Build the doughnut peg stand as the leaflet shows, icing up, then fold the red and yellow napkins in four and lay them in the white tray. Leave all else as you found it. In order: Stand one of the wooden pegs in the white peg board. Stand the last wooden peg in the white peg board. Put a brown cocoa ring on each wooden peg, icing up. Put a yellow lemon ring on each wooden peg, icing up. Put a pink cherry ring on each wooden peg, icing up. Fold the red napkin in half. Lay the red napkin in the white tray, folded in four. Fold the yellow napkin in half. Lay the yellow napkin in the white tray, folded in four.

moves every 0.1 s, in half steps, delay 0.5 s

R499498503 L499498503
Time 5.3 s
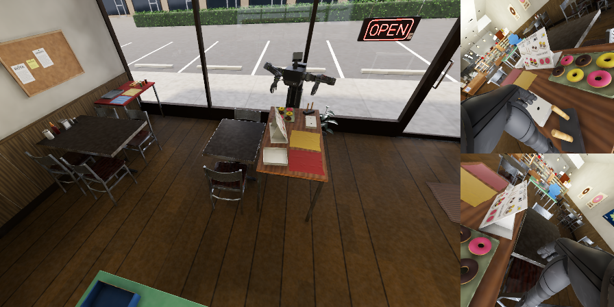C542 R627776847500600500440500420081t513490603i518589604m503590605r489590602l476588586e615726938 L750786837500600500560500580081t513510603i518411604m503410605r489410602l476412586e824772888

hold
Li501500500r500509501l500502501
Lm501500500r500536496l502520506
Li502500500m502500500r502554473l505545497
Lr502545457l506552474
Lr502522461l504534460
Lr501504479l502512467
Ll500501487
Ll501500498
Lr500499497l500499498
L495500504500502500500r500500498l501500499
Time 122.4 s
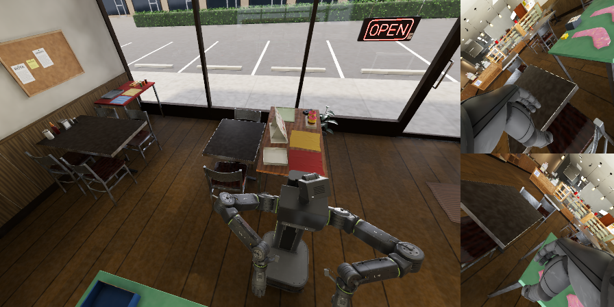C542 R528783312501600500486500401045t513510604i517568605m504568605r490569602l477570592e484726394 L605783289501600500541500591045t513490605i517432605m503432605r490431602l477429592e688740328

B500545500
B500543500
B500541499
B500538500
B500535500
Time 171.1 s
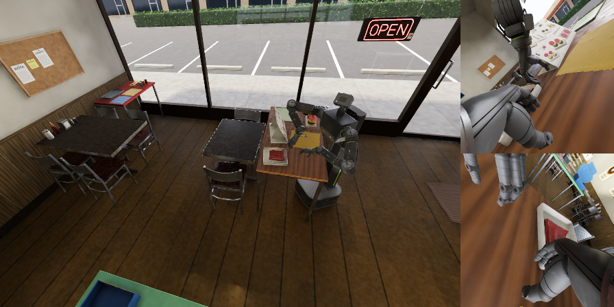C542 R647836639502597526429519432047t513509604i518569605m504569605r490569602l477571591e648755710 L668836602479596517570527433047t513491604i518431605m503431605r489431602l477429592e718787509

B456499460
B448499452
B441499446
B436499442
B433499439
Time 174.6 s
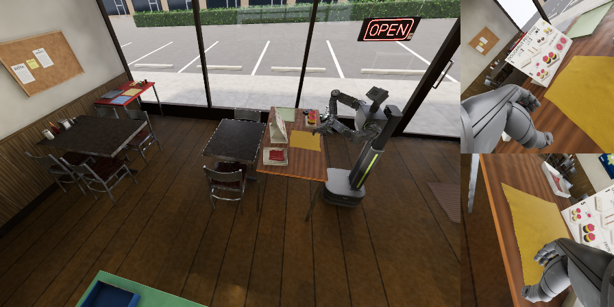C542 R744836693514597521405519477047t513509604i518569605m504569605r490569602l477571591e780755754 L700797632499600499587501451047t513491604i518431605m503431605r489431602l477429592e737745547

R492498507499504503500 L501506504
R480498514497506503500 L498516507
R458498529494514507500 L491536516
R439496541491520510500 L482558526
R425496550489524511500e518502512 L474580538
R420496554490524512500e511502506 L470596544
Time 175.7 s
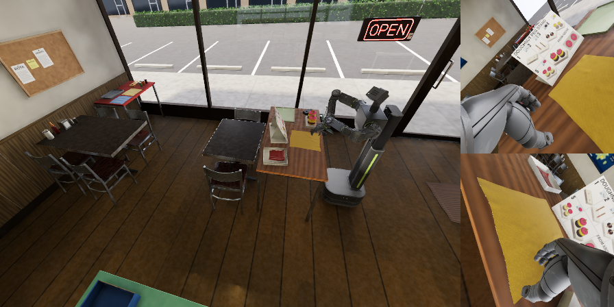C542 R734835698512598516402514485047t513509604i518569605m504569605r490569602l477571591e783756757 L695799634500600500591500458047t513491604i518431605m503431605r489431602l477429592e736742551

R423494551490524512500 L474588538
R437494541491520510500 L481564529
R453496529495516508500 L488540518
R474498516 L495518508
hold
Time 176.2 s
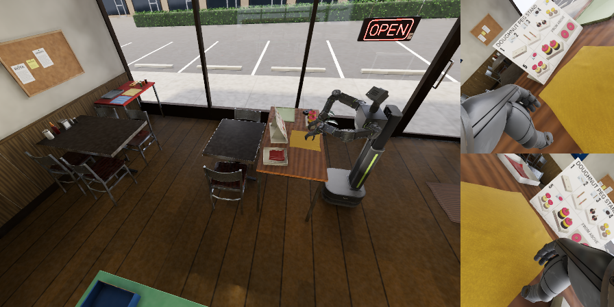C542 R717835709506600506400506502047t513509604i518569605m504569605r490569602l477571591e784758757 L688821644501600500591499458047t513491604i518431605m503431605r489431602l477429592e727752564

hold
R502498499 L502500499498500501500
hold
hold
hold
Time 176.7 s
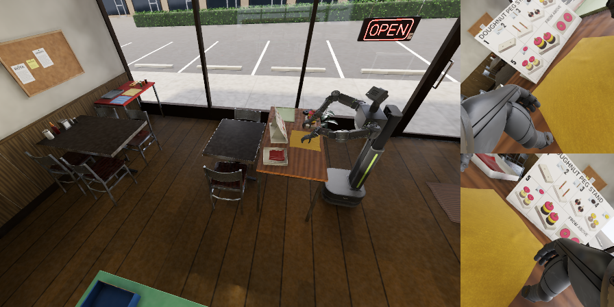C542 R705835717501600500401501515047t513509604i518569605m504569605r490569602l477571591e782759757 L684834650501600500591500458047t513491604i518431605m503431605r489431602l477429592e723759572

hold
hold
R501498497 L501498497
hold
hold
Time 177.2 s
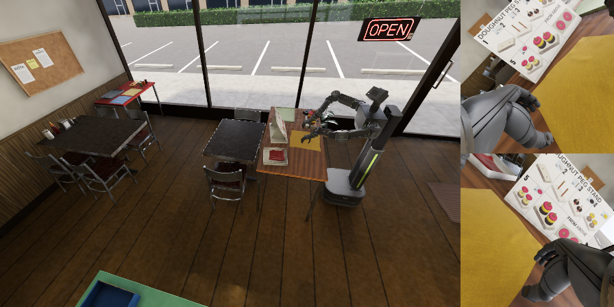C542 R704834717500600501401500516047t513509604i518569605m504569605r490569602l477571591e782760756 L684834650500600499591500458047t513491604i518431605m503431605r489431602l477429592e723759573

R504512499498500501500 L501512497
R506530498 L503528497
R508552499e489524494 L506552498503500501500
R508564499 L507566497
R507564497 L506566498
R506554498 L504556499e498532516
R504538499 L504538499
R504524499 L504524499
L502512499
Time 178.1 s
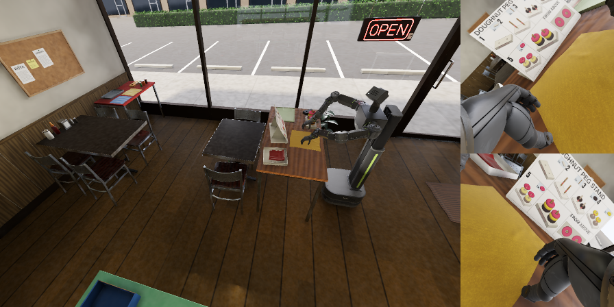C542 R705840717500600500401500516047t513509604i518569605m504569605r490569602l477571591e782762756 L684840649500600500591500458047t513491604i518431605m503431605r489431602l477429592e723762573

R502504499
hold
hold
Rt500506500i500495500m500495500r500495500l500494500 Lt500494500i500505500m500505500r500505500l500505500
hold
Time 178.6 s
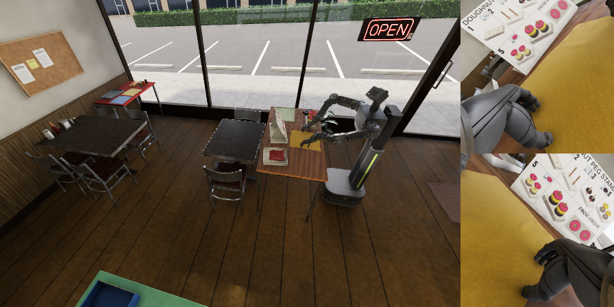C542 R705849717500600500401500516047t513509604i518569605m504569605r490569602l477571591e780767755 L684850649500600500591500457047t513491604i518431605m503431605r489431602l477429592e723768575

Ri500495500r500495500l500494500 Li500505500r500505500l500505500
Rt500505500i500495500m500495500r500495500l500494500 Lt500495500i500505500m500505500r500505500l500505500
Ri500495500r500495500l500494500 L501502497i500505500m500505500r500505500l500505500
Rt500505500i500495500m500496500r500494500l500494500 Lt500496500i500505500r500505500l500505500
Ri500495500m500496500r500494500l500495500 Lt500496500i500505500m500505500r500505500l500505500
Rt500505500i500495500m500496500r500494500l500495500 Lt500496500i500505500m500505500r500505500l500505500
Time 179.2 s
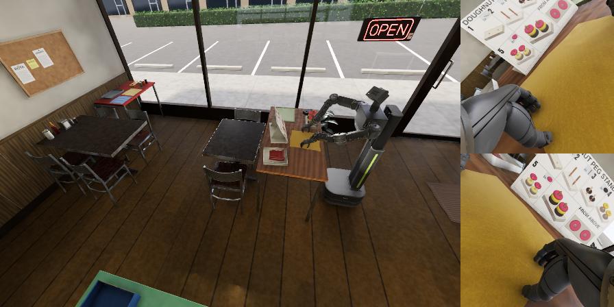C542 R705849717500600500401500516042t512511604i518566605m504566605r490566602l477567591e780768755 L684850649499600500591501458042t512488604i518434605m503434605r489434602l477433592e723769575

Rt500505500i500495500m500496500r500494500l500495500 Lt500496500i500505500r500505500l500505500
Rt500506500i500495500m500496500r500494500l500495500 Lt500495500i500505500m500505500r500505500l500505500
Rt501506500i500495500m500496500r500494500l500495500 Lt500495500i500506500m500505500r500505500l500505500
Rt501507500i500495500m500496500r500494500l500495500 Lt500495500i500506500r500505500l500505500
Rt501507500i500495500m500496500r500494500l500495500 Lt500495500i500506500m500505500r500505500l500505500
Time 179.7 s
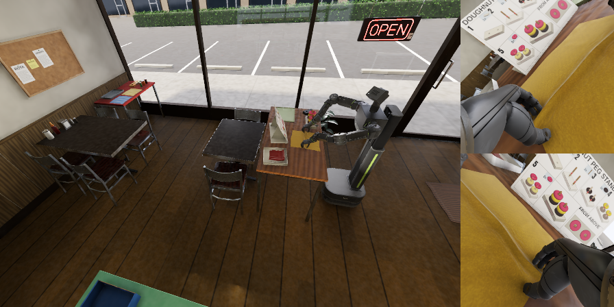C542 R705849717500600500401500516033t512514605i518559605m504560605r490558602l477558591e780768755 L684850649500600500590501457031t512484604i518441605m503440605r490441602l477440592e723769575

Rt500508500i500495500m500496500r500494500l500495500 Lt500494500i500506500m500505500r500505500l500505500
Rt500508499i500494500m500496500r500494499l501495500 Lt500494500i500506500m500505500r500505500l500505500
Rt500508499i500494500m500496500r500494499l501495500 Lt500494500i500507500m500505500r500505500l500505500
Rt500508499i500494499m500496500r500494500l500495500 Lt500494500i500507499m500505500r500505500l500505500
Ri500493498m500495500l500495500 Lt500493500i499507498m500505500r500505500l501505500
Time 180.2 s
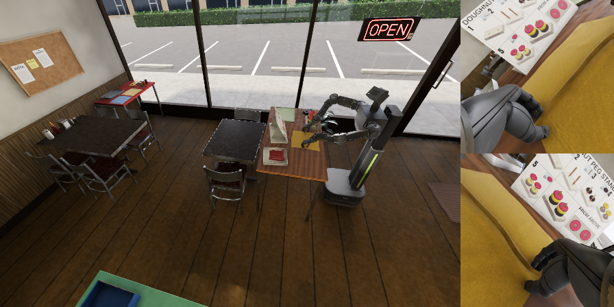C542 R705849717500600500401500516022t512519605i518551605m504554605r490549603l476551591e780767755 L684850649500600500590501457019t512480605i518448606m503448605r490449602l477448592e723769575

Rt500506500m500495500r500498500 Lt500492500i499507498m500505500r500505500l501505500
Rt500501500m500495500 Lt500497499m500506500r500504500
Rm500495500 Lt500492498i500503499m500502499
Rm500494499 Lt501486496i499507498m501504498
Ri499496499m500494499 Lt501483495i499508497
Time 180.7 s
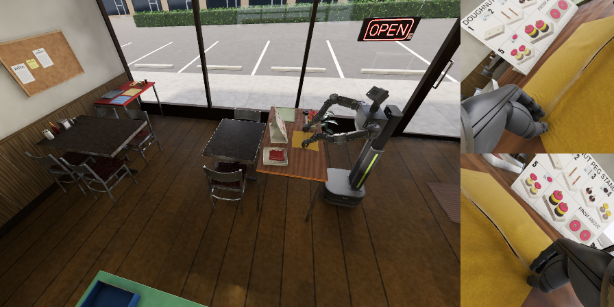C542 R705849717500600500401500516007t512527605i518544606m504548605r490540602l477543592e780768755 L684849649500600501591501457007t512474605i518455606m503455605r489456602l476455592e723769575

Rt501507499i499500500m500499499
Rt502512497i499497499m500498498
Rt502514496i499495498m500497498 Lm500505498
Rt502514496
hold
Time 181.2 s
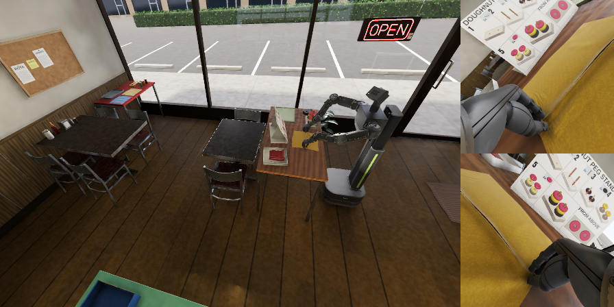C542 R705849717499600500401500516003t511527605i518541605m504543606r490538602l477540592e780767755 L684849649500600500591501457003t513473606i518457606m503458606r489461602l477460592e723769575

hold
R503494501t503517495i499493498m500495498 L501494497t501482494i499509496m500505497
R503478501t503520493i499492496 L501478497t501479493i498511496m500506497
R503456501i499491496m501494497 L501456497t501479492
R502436499 L504436499
R504434499500500500500 L504434499
R504446499m500494497 L504446499
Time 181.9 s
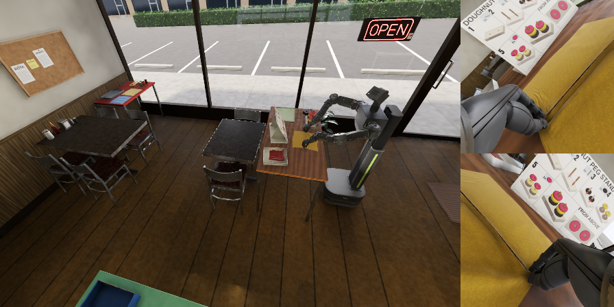C542 R705849717499600500401500516000t511529605i518541605m503542606r490538602l477540592e780767755 L684849649499600501590501457000t514470605i518458605m503458606r489462602l477460592e723769575

R502468499 L502466499i501513495
hold
hold
hold
hold
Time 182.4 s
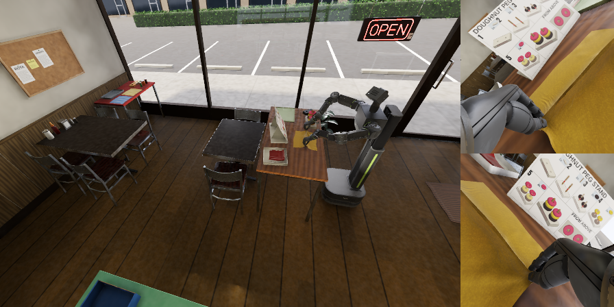C542 R705840717500600500401500516000t512532604i519543606m504542606r490538602l477540592e782763756 L684840649499600500591501458000t513468605i515457606m502459606r489462602l477460592e723764572

R494484502 L494486500e500486504
R483466506 L482468505
R464436512e487462488 L463436510
R447412518e483452483 L447412514
R438392522e481446479 L437392515
R432384524e481452477 L432386518
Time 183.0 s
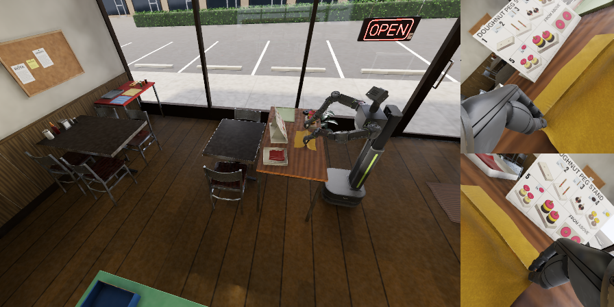C542 R705837717500600500401500516000t512532604i519543606m503542606r490538602l477540592e782761757 L684837649500600500591500458000t513468605i514457605m502459605r489462602l477460592e723762572

R432384524e477458474 L432386518500500500500
R432396524e471462468 L433396520
R436436523e466482468 L434436519
R443482520 L444482515
R474526510501500504500 L472526504501500504500
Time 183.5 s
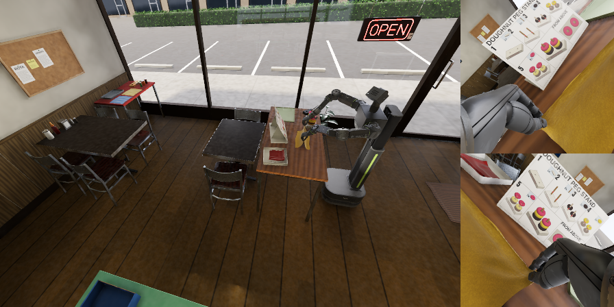C542 R697824720500600499401500516000t512532604i519543606m503542606r490538602l477540592e781754755 L676824651500600500591500458000t513468605i514457605m502459605r489462602l477460592e723754574

R509552501503502507500 L507552495503500507500
R553562486504502511500 L550564481504500511500
R585564476503500514500 L585566470505500513500e507514441
R604568471503500518500 L602568465506500517500
R608572469504500522500 L606572464510500520500
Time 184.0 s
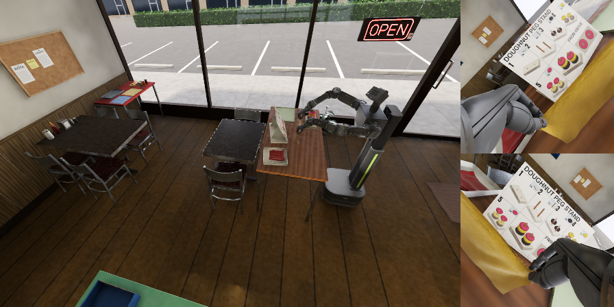C542 R683807724500600499401500516000t512533604i519543606m503542606r490538602l477540592e775748749 L662807656500600500590500457000t514468605i514457605m503460605r489462602l477460592e723749582

R606578468504500526500 L603578467511500524500
R600582470504500528500 L600582466514500525500
R597584469504498533500e549580528 L597584467515500528500e508558460
R594584470505498535500e545582521 L593584469516500530500e518592459
R588582473504500537500e539584513 L586582473517500532500e521604466
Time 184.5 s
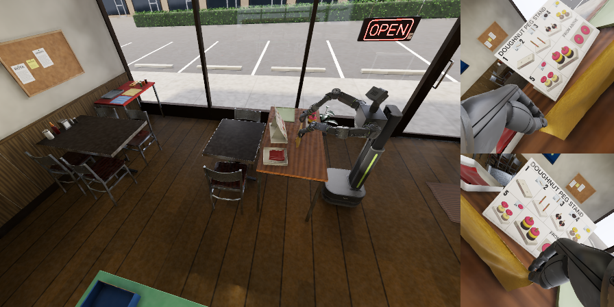C542 R692818722493600502402492516000t512533604i519543606m503542606r490538602l477540592e781752754 L670818653493600503590508458000t514468605i514457605m503460605r489462602l477460592e723752575

R581578475504500537500 L579580476517500534500e525612471
R573566478502500533500 L572568476516500530500
R565552479502498527500 L565554479514502525500e529580480
R550534485501498519500t501510496i498495498m500499498r499505501l499504501 L552534484510502515500t499488495i503506498m501499499r500496500l498496501e526560479
R536520488t501498499i499507501m500508500r499515502l498511501 L534518489t498500498i503496500m500490500r500491500l498490501e521542483
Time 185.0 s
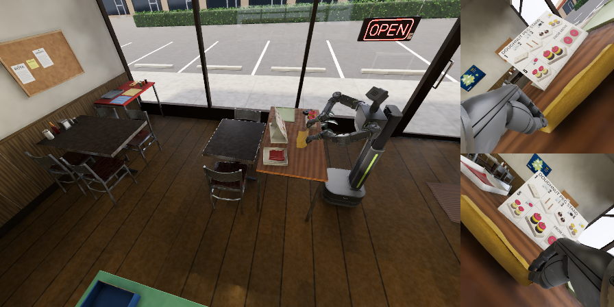C542 R711835716472596506405472515000t513533604i519543606m503542606r490538602l477540592e791767762 L689835647474596511587528459000t515468605i514457605m503460605r489462602l477460592e726765564

R521508492t500490500i499513500m500513500r500515500l499515501 L521508492503500503500t498509499i502487500m500485501r500485501l500485500e516528485
Rt500488501i500513500m500514500l501515500 L511502496t497510500i501486500m500489500r500485500l500487500e513520489
R506496498i500509499m500509500r501507499 L506498498t498510500i501490498m500491500l501493499
R504496499t500492501r500505500l501505499 Li501494499l501494499
Rt500492501r500503500 L502498499t499507501r500498500
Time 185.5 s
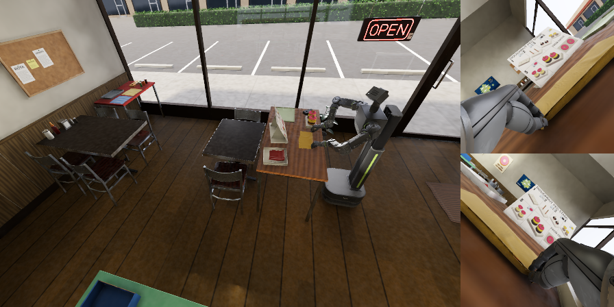C542 R724847712453588508413452514000t512533604i519543606m503542606r490539602l477540592e797781762 L703847643456588520579548462000t515468605i515457605m503460605r489461602l477459592e731784559

R502498499t500492501 L502498499t499506501
Rt500492501 Lt499506501l500499500
R502498499 L502498499t499506501
Rt499493501 Lt499506501
Rt499493501
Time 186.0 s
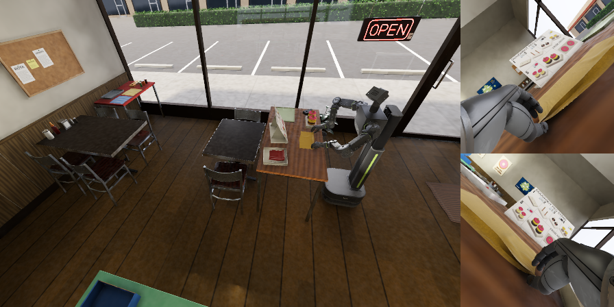C542 R726848712451587508414450514018t513526604i518557605m503557605r490556602l477558592e798782762 L705848642455587521579550463018t513475603i518444605m503445605r489444602l477444592e733788557

hold
Lt500505501
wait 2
R501490497t499494501 L504488499
R501474497t499490501i500503500m500503500r500504500l500504500 L502474499t500509501i500497500m500496500r500496500l500497500
R499444498502496499500t499484500i500509500m500509500r500510500l501509500 L498444501498504501500t500515500i500491500m500491500r500490500l500491500
R493414498503488497500t500488499i500513500m500513500r500511500l501511500e522448517 L492414501496510500500i500487500m500487500r500489500l500488500e495442476
R485390499505478492500t501494499r500511500e530426523 L483390500492520497500t500507499r500489500l500491500e498414467
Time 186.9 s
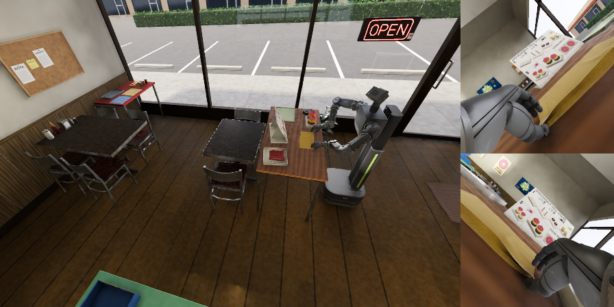C542 R726847712451587508414450514023t513522604i518557605m503557605r490557602l476559592e798782763 L705848642455587521579550463022t512478604i518443605m503443605r489443602l477441592e733788556

R476374499506468489500t501499500e536414521 L475374501489528494500t500501500r500494500e503396458
R471368498508462486500l500503500e537410518 L469368503486534492500l500497500e508388460
R468364495509458484500t500501500l500503500e525442510 L468364506486538491500e513384467
R464364490509456484500e518406502 L464364512486540491500e513382484
R463366486507454484500l500501500 L460366520486540491500e511378500
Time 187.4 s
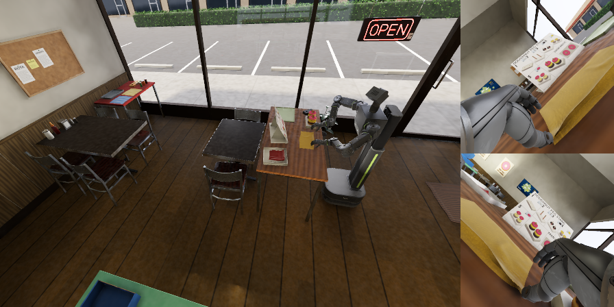C542 R725838712452587507413451510047t512507604i518567605m503567605r490566602l477568592e801778764 L704838642456587521578549460047t512492605i518433605m503433605r489434602l477431592e733784554

R460368479508456486500e485390482 L456370530486540491500e507374523
R458374469508458486500e472408477 L454376541486538491500e503368548
R456392453508458486500e454422469 L448392559486538492500e495382575
R457418437507460484500e437430460 L446416577486538492500e481412595
R462462424507460484500e424448454 L448458593486538492500e462464609
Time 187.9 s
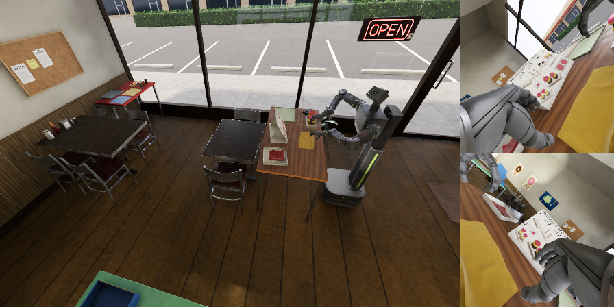C542 R719812711461592500409462482050t513508604i518570605m503571605r490571602l477573592e807762767 L697812644467592521567538437050t512492605i518430605m503430605r489429602l477427592e734761547

R470506417507462484500e418470454 L456500603486538492500e449516612
R482550419508460486500e418496459 L470548601488540492500e443560608
R494582423508460486500e422520464 L485582596488540490500
R505602434508458486500e426540469 L500606584486540491500
R514614441507458484500e432556473 L510620571486540491500
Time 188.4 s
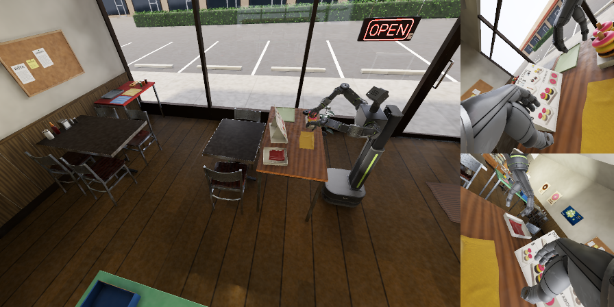C542 R710790702472596496415474454050t513508604i518570605m503571605r490571602l477573592e801742762 L687790655479596518548526416050t512492605i518430605m503430605r489429602l477427592e734736557

R521622449509456484500e437568475 L519628559486540491500
R526626456509456484500e444576477 L524630551486538491500
R529624463509458484500 L527626543486538491500
R529616470508460486500 L529618536486536492500
R525592475506468489500 L525594525490528495500
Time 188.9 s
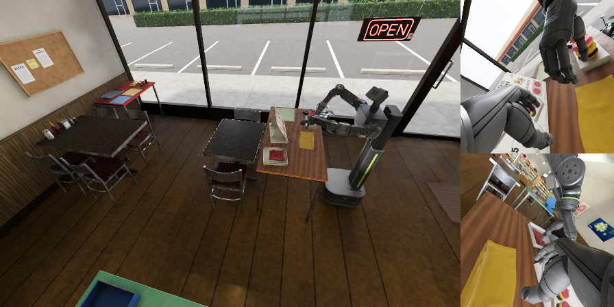C542 R707803687484599495430486430050t513508604i518570605m503571605r490571602l477573592e784741754 L681802674490599512524514404050t512492605i518430605m503430605r489429602l477427592e724745579

R519566482503476492500 L519568516492520497500
R511534489 L512536508
R507516495
hold
hold
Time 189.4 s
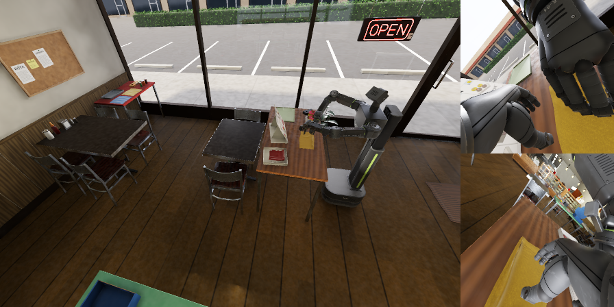C542 R712828679497600498454497411050t513508604i518570605m503571605r490571602l477573592e773755749 L686828684499600503498503400050t512492605i518430605m503430605r489429602l477427592e721766596

hold
R502512499502500499500 L499512498
R502526499 L497528497
R501548497 L494550496498500501500
R499562498e486534486 L492564497e513540529
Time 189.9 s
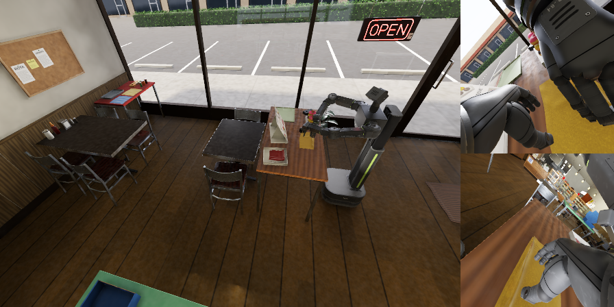C542 R714835677500600499461499408050t513508604i518570605m503571605r490571602l477573592e771762747 L687835686500600500491500400050t512492605i518430605m503430605r489429602l477427592e722773602

R502564499e488534485 L495564498e512540532
R502554499 L497556497e513536527
R504538499 L499540498
R502522499 L501524497
R504512499
hold
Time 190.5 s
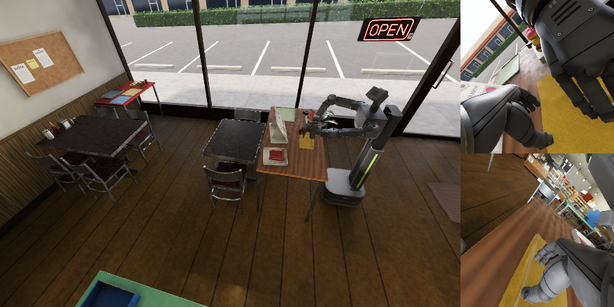C542 R714841677500600500461500408050t513508604i518570605m503571605r490571602l477573592e769766746 L686841686500600500491500400050t512492605i518430605m503430605r489429602l477427592e723777605

Lm501499500
hold
Rm501500500
Lt501500500
Rt500506500i500495500m500495500r500495500l500495500 Lt501496499i500506500m500505500r500505500l500505500
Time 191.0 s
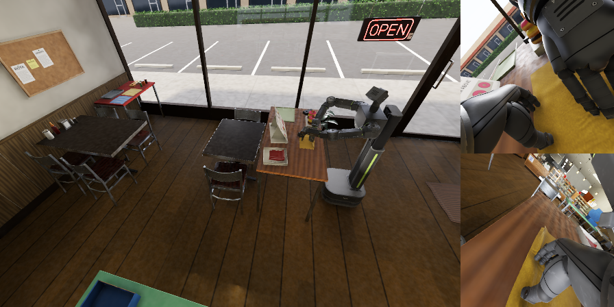C542 R714849677500600500461500408050t513508604i518570605m503571605r490571602l477573592e768770744 L685850685500600500491500400050t512492605i518430605m503430605r489429602l477427592e725782608

hold
Ri500495500 Lt500495500r500505500l500505500
Rt500505500i500495500m500495500r500495500l500496500 Lt500495500i500505500m500505500r500505500l500504500
Ri500495500m500495500r500495500l500496500 Li500505500r500505500l500505500
Rt500504500i500495500r500494500l500496500 Lt500496500i500505500m500505500r500505500l500505500
Rt500504500i500495500m500495500r500494500l500496500 Lt500496500i500504500m500504500r500506500l500504500
Rt500504500i500495500m500496500r500494500l500496500 Lt500496500i500504500m500504500r500506500l500505500
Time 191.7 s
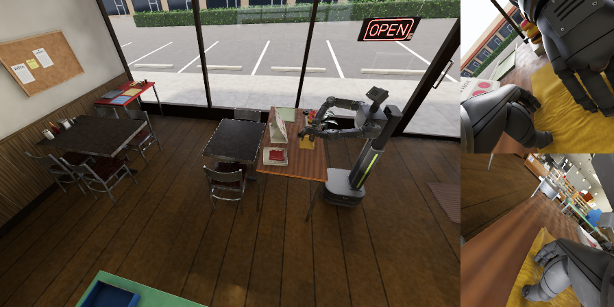C542 R714849677500600500461500408043t512511604i518567605m503567605r490567603l477568592e768770744 L685850686500600500491500400043t513489604i518433605m504433605r489433602l477432592e725782608

Rt500504500i500495500m500496500r500494500l500496500 Lt499496500i500504500m500504500r500506500l500505500
Rt500504500i500495500m500496500r500494500l500496500 Lt499496500i500504500m500504500r500506500l500505500
Rt500505500i500495500m500496500r500494500l500495500 Lt499496500i500504500m500504500r500506500l500505500
Ri500495500m500496500r500494500l500495500 Lt499495500i500504500m500504500r500506500l500505500
Rt500505500i500494500m500496500r500494500l500495500 Li500504500m500504500r500506500l500505500
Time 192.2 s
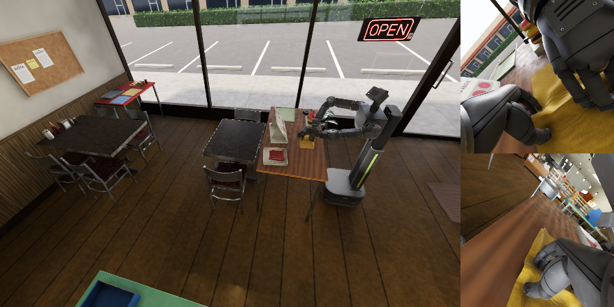C542 R714849677500600500461500408034t512515604i517562605m503561605r490560603l477563592e768770744 L685850686500600500492500400034t513485604i518438605m504439605r489441602l477438592e725782608

Rt500505500i500494500m500495500r500494499l500495500 Lt499495500i500504500m500504500r500506500l500505500
Rt500505500i501494500r500494499l500495500 Lt499494500i500504500m500504500r500506500l500505500
Rt500505500i501494500m500495500r500494500l500494500 Lt499494500i500504500m500504500r500506500l500505500
Rt500506500i500493500m500495500r500495500l500494500 Lt499494500i500505500m500504500r500506499l500506500
Rt500506500i500493499m500495500r500495500l500494500 Lt499493499i500505500m500505500r500506499l500506500
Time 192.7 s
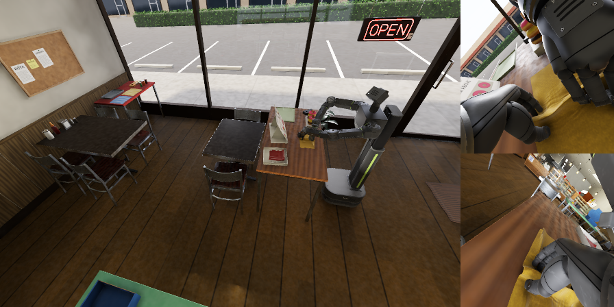C542 R714849677500600500460500408023t512520605i517556606m503555605r490551603l477556592e768770744 L685850685500600500492500400024t513481605i518444605m504445605r489450603l477446592e725782608

Rt500506500i500492499m500495500r500495500l500494500 Lt499493499i500505500m500505500l500506500
Rt500507500i500492499m500495500l500494500 L502504499t499493499i500505500m500505500l500505500
Rt500503499i500497499m500494500l501495500 Lt499494500i500506500m500505500
Rm500493499 Lt499495500i500506500m500505500
Rm501493499 Lt500494500i500507499m500506500
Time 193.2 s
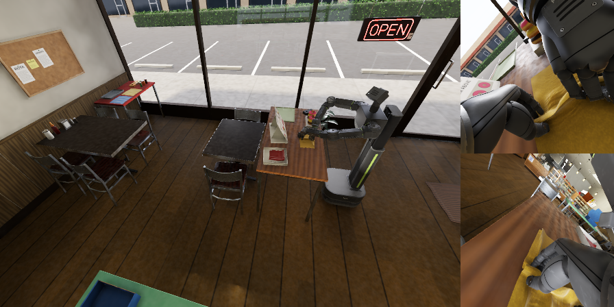C542 R714849677500600500460500408010t512526605i518549606m503548605r489542602l477548592e768770744 L685849685500600500492500400013t514476605i518449605m504451605r489459602l477454592e725782608

Rt501511498i499493498m501498498 Lt500498499i500508498m500506499
Rt502515497i499491498m501498498 Lt500492498i499506498m500503498
Rt502515496 Lt500486496i499508497m500503498
Lt500485496m500503498
Rt502513496i499492497m500497498 Li499508497
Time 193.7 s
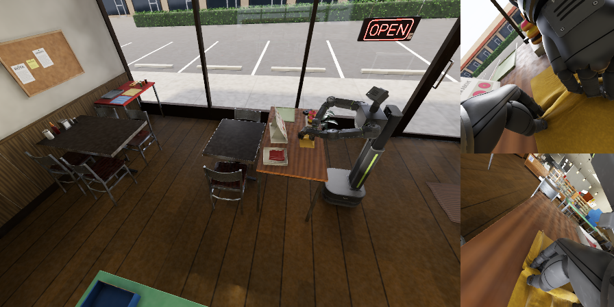C542 R714849677500600500461500408006t512527605i518547606m503543606r489539603l477540592e768770744 L685849686500600500491500400003t513471605i518454606m504456606r489462602l476460592e725782608

hold
hold
R502492499t503515496i500491497m500496499 L502492499t501485495i498510497
R502478499t503519493i499488496m501495498 L502478499t501480492i498512495m501506497
R502456499t503520492 L502454499
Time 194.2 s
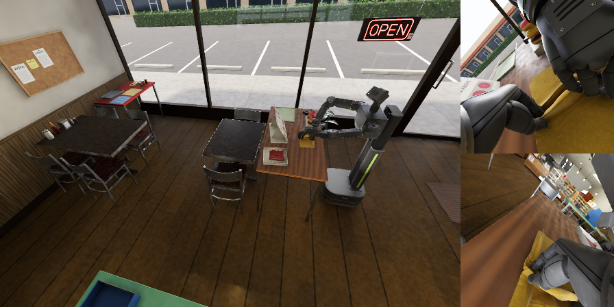C542 R714849677500600500461500408002t511530605i518545606m503543606r489539603l477540592e768770744 L686849685500600500492500400000t513469605i519456606m503458606r489462602l476460592e725782608

R504436499i499487495m501493497 L503436497t502479492i499512495
R504436499 L503434497
R503448497 L503446497
R501468497 L502466499
hold
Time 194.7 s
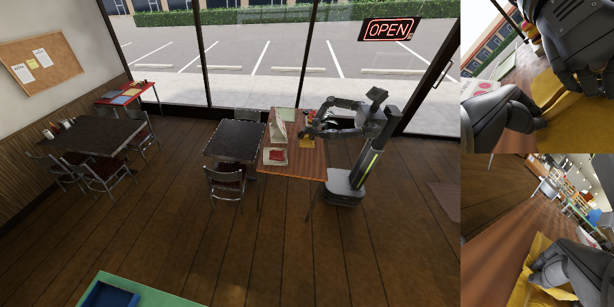C542 R714847678500600500461500408001t511531605i517545606m503544606r489540603l477540592e768769745 L685848686500600499491499400000t513469605i518457606m504459606r489462602l476460592e725782607

hold
hold
hold
R503486501 L504486500e498490507
R504470505e504482505 L504470505e498480507
